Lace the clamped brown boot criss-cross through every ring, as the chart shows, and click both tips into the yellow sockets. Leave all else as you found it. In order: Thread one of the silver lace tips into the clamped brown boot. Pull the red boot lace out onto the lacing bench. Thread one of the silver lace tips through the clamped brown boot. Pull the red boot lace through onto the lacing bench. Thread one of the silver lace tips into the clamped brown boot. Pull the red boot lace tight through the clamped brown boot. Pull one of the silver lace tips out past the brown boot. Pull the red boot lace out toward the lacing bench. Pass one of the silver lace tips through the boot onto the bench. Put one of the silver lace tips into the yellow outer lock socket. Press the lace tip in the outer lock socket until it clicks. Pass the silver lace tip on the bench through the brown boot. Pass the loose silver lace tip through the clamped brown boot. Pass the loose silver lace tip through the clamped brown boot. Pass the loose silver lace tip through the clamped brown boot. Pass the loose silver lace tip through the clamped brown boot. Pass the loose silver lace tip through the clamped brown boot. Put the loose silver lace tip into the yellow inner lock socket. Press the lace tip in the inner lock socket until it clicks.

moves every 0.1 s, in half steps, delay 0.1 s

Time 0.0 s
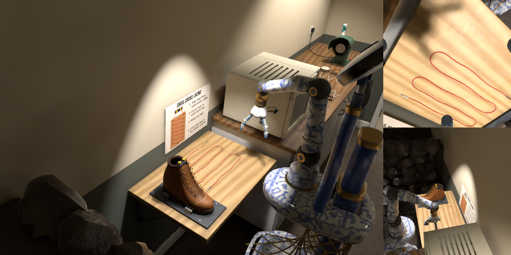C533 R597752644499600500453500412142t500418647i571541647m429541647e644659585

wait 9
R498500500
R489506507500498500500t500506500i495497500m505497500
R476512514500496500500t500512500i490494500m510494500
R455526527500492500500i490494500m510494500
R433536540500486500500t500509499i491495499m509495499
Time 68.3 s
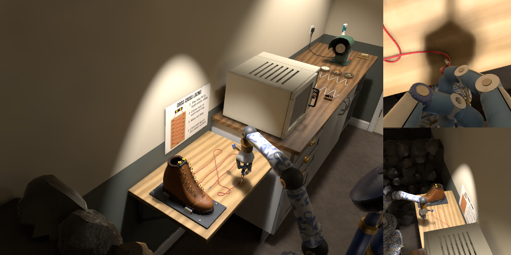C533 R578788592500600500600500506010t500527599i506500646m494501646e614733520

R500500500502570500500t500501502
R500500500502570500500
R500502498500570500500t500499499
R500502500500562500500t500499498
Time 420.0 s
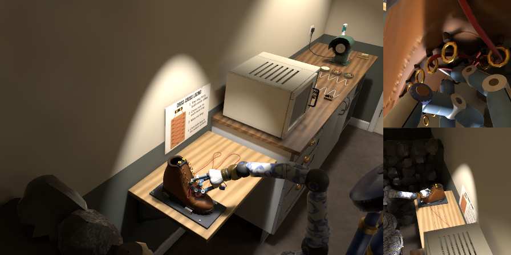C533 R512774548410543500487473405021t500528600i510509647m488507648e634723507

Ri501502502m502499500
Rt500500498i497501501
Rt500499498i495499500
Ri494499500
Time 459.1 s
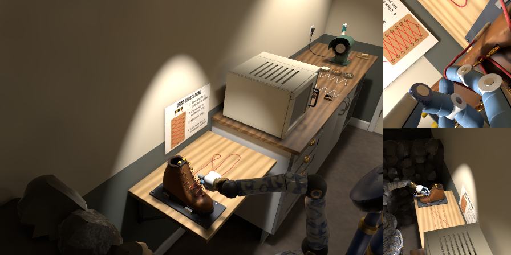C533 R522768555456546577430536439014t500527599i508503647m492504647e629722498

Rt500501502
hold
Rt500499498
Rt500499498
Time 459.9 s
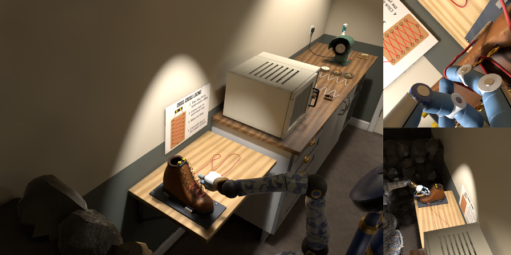C533 R522768555456546577430536439014t500527599i508503647m492504647e629722498

R505500519t500501501
R506500525t500501502
R508500527
R506502527
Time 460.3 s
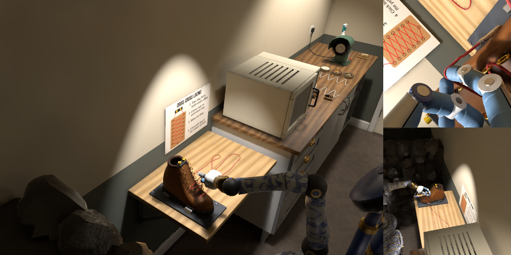C533 R523768559456546577430536439014t500528600i508503647m492504647e629722499

R506502527t500499499
R502504528t500499498
R502506528
R501508529
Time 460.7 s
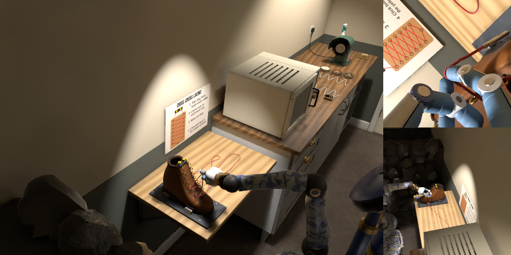C533 R524768564456546577430536439014t500527599i508503647m492504647e629722500

R501508529
R502508528
R507510529t500501501
R514510532t500501502
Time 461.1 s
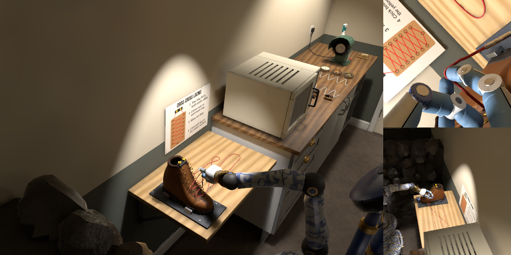C533 R524770570456546577430536438014t500527599i508503647m492504647e628723501

R516512531
R517510531
R517510531t500499499
R515510529t500499498m502499499
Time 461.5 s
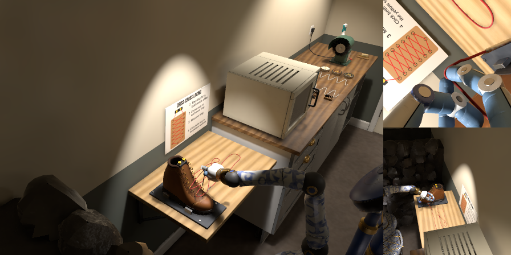C533 R527773577456546577430536439014t500528601i508503647m492504647e629723502

R512508524
R507504513
hold
hold
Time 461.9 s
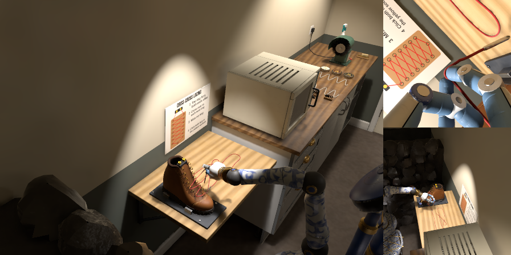C533 R529774581456546577430536438014t500527599i508503647m492504647e629723503

R500500500t500501501
Rt500501502
Rt500501502
hold
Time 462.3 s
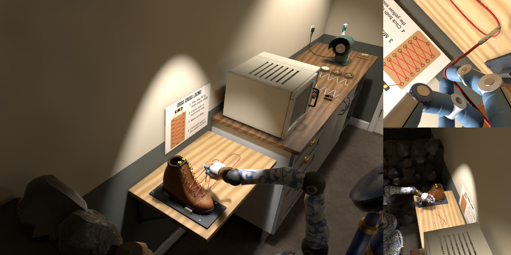C533 R529774581456546577430536439014t500528600i508503647m492504647e629723503

Rt500499499
Rt500499498
Rt500499498
hold
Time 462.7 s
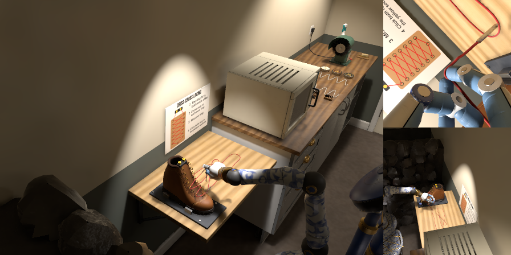C533 R529774581456546577430536439014t500527599i508503647m492504647e629723503

hold
R500500502t500500501
R507500511
R516500523t500501502
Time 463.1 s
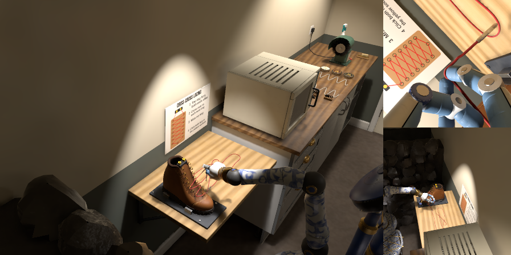C533 R529774581456546577430536439014t500527599i508503647m492504647e629723503

R525498535t500501502
R531498546
R534500550t500500498
R537502551t500499498
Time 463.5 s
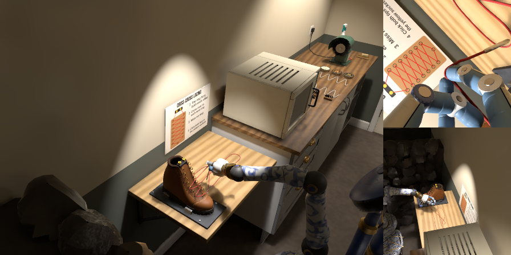C533 R534774589456546577430536439014t500528601i508503647m492504647e631723504

R534500550t500499498
R535500551
R535500551
R535500551
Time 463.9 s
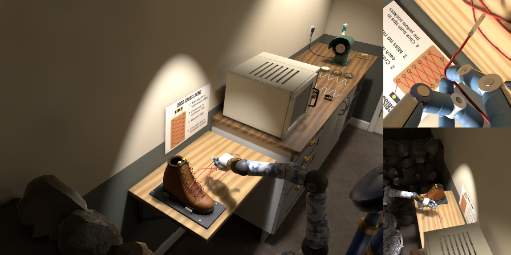C533 R542774599456546577430536438014t500527599i508503647m492504647e632723505

R534500550t500500501
R534500550t500501502e509502521
R535500551
R537500551
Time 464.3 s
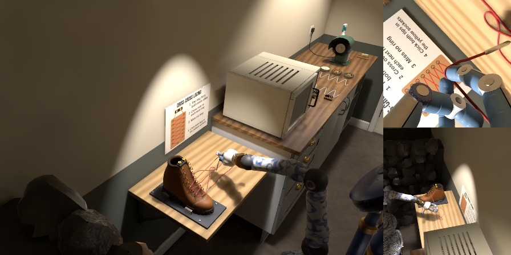C533 R549774610456546577430536439014t500528600i508503647m492504647e633723508

R534500548t500499499
R535498551t500499498
R535500551t500499498
R534500550
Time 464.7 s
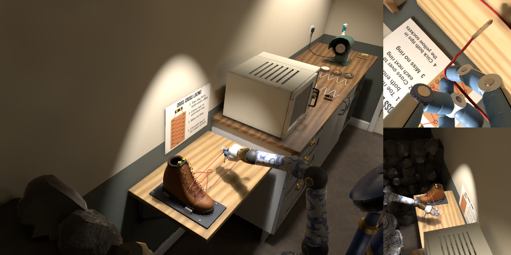C533 R555774621456545577430536439014t500527599i508503647m492504647e635724513

R534498550
R537500551t500500501
R537500551
R535500551t500501502
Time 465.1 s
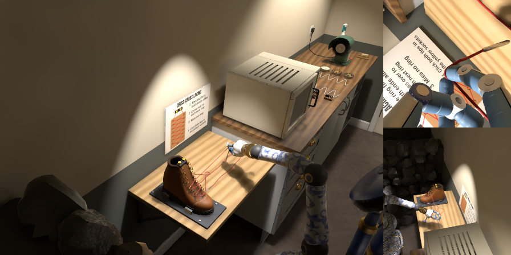C533 R563774631456545577430536439014t500527599i508503647m492504647e637725519

R535500551500500500500t500501502
R535500551
R534500550t500500498
R534500550t500499498
